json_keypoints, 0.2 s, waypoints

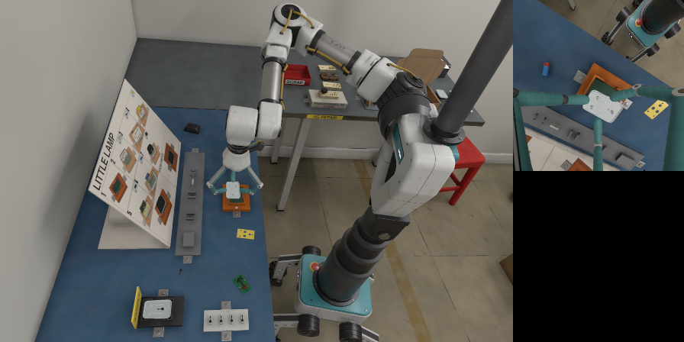R 469 -17 29, 2 -2 -100, -23 97 -2, 43, tips 0 -24 166, 26 14 167, -26 14 168. Base. Camera 393 627 864, 1 -67 -74, -98 -15 12
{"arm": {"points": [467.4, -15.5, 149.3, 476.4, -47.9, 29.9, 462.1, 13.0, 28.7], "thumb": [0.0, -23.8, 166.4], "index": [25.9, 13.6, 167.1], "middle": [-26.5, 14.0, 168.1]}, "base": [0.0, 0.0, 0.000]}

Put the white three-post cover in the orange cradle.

{"arm": {"points": [456.3, -21.4, 136.5, 463.0, -47.6, 17.1, 452.4, -0.7, 15.9], "thumb": [0.0, -23.5, 165.8], "index": [22.2, 12.4, 166.1], "middle": [-21.9, 12.7, 166.5]}, "base": [-0.1, 0.5, 0.000]}
